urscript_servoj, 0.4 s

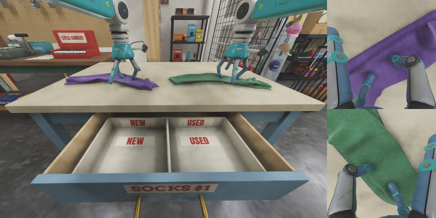R joints 81 32 -67 33 -97 86 125, 641 -285 132, 0 0 -100, 33 95 0, 44, tips 0 -29 123, 96 0 109, 0 29 123, -96 0 109. L joints 89 18 -84 27 -82 81 -86, 634 156 131, 0 0 -100, -37 -93 0, 43, tips 0 28 123, 93 0 112, 0 -28 123, -96 0 108. Torso joints 379. Base. Head 0 34. Camera 166 0 284, 82 0 -57, 0 -100 0
servoj([1.4064, 0.5513, -1.1650, 0.5751, -1.6885, 1.4923, 2.1886]) # right
rq_move(166) # right
set_thumb([0.000, -0.029, 0.123]) # right
set_index([0.096, 0.000, 0.109]) # right
set_middle([0.000, 0.029, 0.123]) # right
set_ring([-0.096, 0.000, 0.109]) # right
servoj([1.5480, 0.3158, -1.4657, 0.4775, -1.4251, 1.4152, -1.4985]) # left
rq_move(168) # left
set_thumb([0.000, 0.028, 0.123]) # left
set_index([0.093, 0.000, 0.112]) # left
set_middle([0.000, -0.028, 0.123]) # left
set_ring([-0.096, 0.000, 0.108]) # left
set_torso([0.379])
set_base([0.000, 0.000, 0.0000])
set_head([0.0008, 0.6006])

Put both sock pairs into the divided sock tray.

servoj([1.4072, 0.5459, -1.1652, 0.5643, -1.6878, 1.4915, 2.1835]) # right
rq_move(176) # right
set_thumb([0.000, -0.024, 0.123]) # right
set_middle([0.000, 0.025, 0.124]) # right
servoj([1.5457, 0.3077, -1.4658, 0.4627, -1.4243, 1.4161, -1.5070]) # left
rq_move(173) # left
set_thumb([0.000, 0.025, 0.124]) # left
set_index([0.096, 0.000, 0.108]) # left
set_middle([0.000, -0.025, 0.124]) # left
set_ring([-0.096, 0.000, 0.109]) # left
